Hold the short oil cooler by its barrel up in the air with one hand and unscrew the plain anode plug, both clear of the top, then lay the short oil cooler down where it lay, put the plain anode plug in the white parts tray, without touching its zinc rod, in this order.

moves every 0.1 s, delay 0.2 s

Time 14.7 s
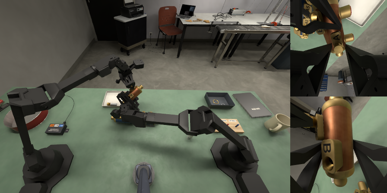C549 R474640371503538593561573469054 L480623374532592524482482597028

L501485499525564515500
L501485499525564515500
L501485500526565514500
L501485500525564514500
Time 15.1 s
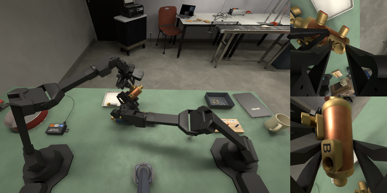C549 R474640371503538593561573469054 L480623374532592523555462575028

L501485499523556512500
L501485499519546510500
L501485499513530505500
hold
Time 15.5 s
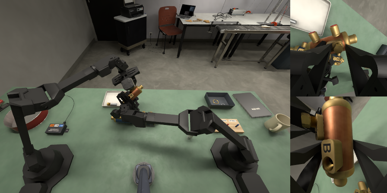C549 R474640371503538593561573469054 L480623374532592523591463518028

hold
L500485499503502498500
hold
L500485499502500497497
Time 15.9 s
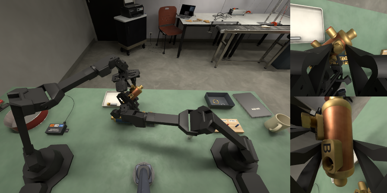C549 R474640371503538593561573469054 L480623374532592523595469491028

L500485500501496496500
L500485501499491495500
L500485501498488494500
L500484501498487494500
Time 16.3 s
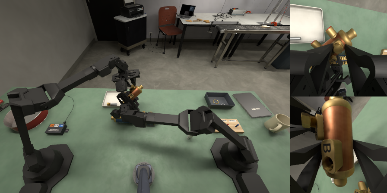C549 R474640371503538593561573469054 L480623374532592523595468492025

L500484501499490495500
hold
L500484501502498497475
L501484501502499497500
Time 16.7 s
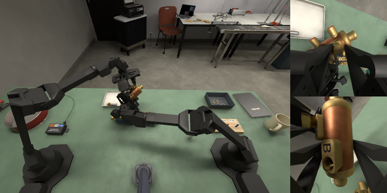C549 R474640371503538593561573469054 L480623374532592523594465506025

hold
hold
L501484500501497496500
L501485500497485493500
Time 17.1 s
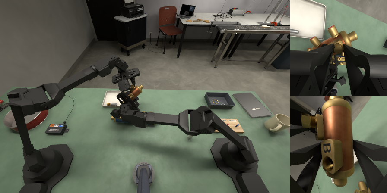C549 R474640371503537593560573469054 L480623374532592523594466507018

L501485500491470489500
L501485500485453484500
L501485500481442481500
L502485499479437480500
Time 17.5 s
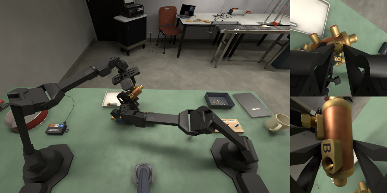C549 R474640371503537593560573469054 L480623374532592523588462527018

L501484499478435479500
L502484499478434479500
L502484499478434479500
L501484499478433479500
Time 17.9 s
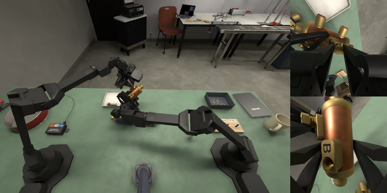C549 R474640372503537593560573468054 L480623375532592524530467590017

L501484499478434479500
L501484499478434479500
L501484499478434479500
L501484499478434479500
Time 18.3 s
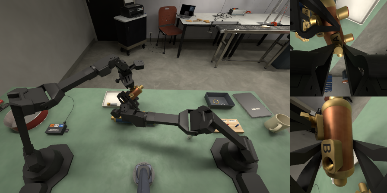C549 R474640372503537593560573468054 L480623375532592524453494588017

L500484500478434479500
L500484500478434479500
L500484500478433480500
L499484500478433480500
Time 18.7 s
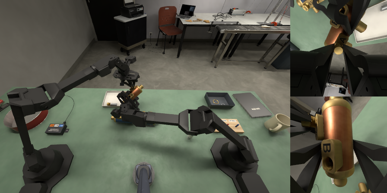C549 R474640372503537593561573468054 L480623374533592523408525530017

L499484501478433480500
L499484501478434480500
L498484502478434480500
L498484502478434480500
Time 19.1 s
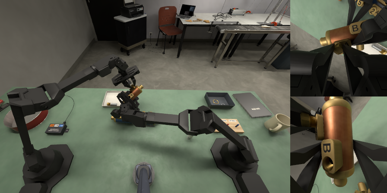C549 R474640371503538593561573469054 L480623374532592523423540451017

L499484502478433480500
L499484501478433480500
L499484501479434480500
L499484501481439481500
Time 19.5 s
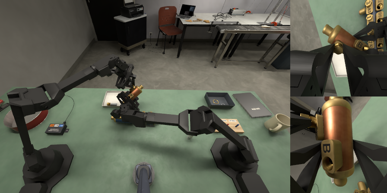C549 R474640371503538593561573469054 L480623374533592523488528405017

L500484501484448484511
L500484501490465488500
hold
hold
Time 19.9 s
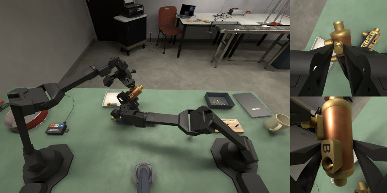C549 R474640371503538593561573469054 L480623375532592523545507411024

L500484500502500497500
L500484500506511500500
L500484500511525504500
L500485500518541509500
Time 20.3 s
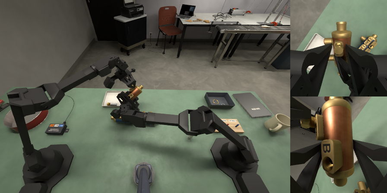C549 R474640371503538593561573469054 L480623374533592523551504414028

L500485500522553512500
L500484501525561514500
L500484500526564514500
L500484500526564515500
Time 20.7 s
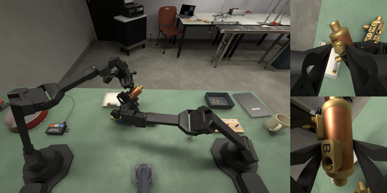C549 R474640371503538593561573469054 L480623375532592523498525403028

L500485501526564515500
L500485501526564515500
L500485501526564515500
L500485501526564515500
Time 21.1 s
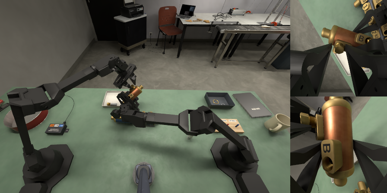C549 R474640371503538593561573469054 L480623375532592524430540440028

L500485500526564515500
L500485500526565515500
L500485500526565515500
L500485500526565515500
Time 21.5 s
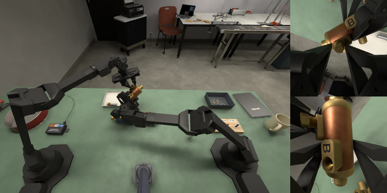C549 R474640371503538593561573469054 L480623375532592524405532504028

L500485500526564515500
L500485500525564515500
L500484500526564515500
L500484500526565515500
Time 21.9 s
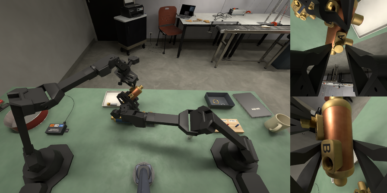C549 R474640371503538593561573469054 L480623375532592524439501579028

L500484501526564515500
L501484501526564515500
L501484501526564514500
L501484501526565515500
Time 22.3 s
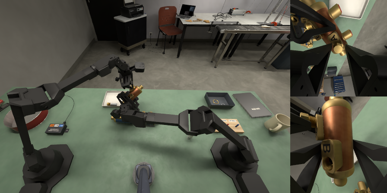C549 R474640371503538593561573469054 L480623375532592524510472595028

L501484501526565515500
L501484500526564515500
L501485500525563514500
L501485500523556512500
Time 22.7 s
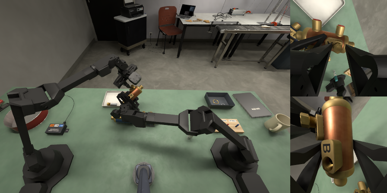C549 R474640371503538593561573469054 L480623375532592524569460560028

L501485500519546510500
L501485500513530505500
hold
L500485500504506499500
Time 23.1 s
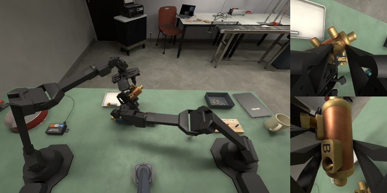C549 R474640371503538593561573469054 L480623375532592524595468496028

hold
L500485500503501498472
hold
hold
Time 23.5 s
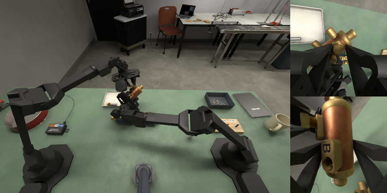C549 R474640371503538593561573469054 L480623375533592523595469491028

L501485500502500497500
L501485499501498497500
L501485499497488494500
L501485499493474490500
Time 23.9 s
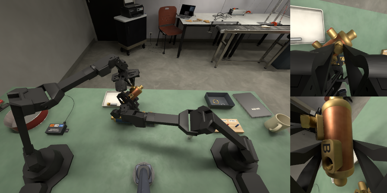C549 R474640371503538593560573468054 L480623375532592524595469490017

L501485500487458486500
L501484500483447482500
L501484499480440481500
L501484499479437480500
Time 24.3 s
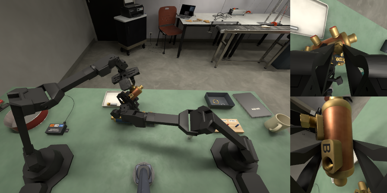C549 R474640371503538593560573468054 L480623375532592524587462531017

L501484499478435479500
L502484499478435479500
L502484499479435479500
L502484499479436479500
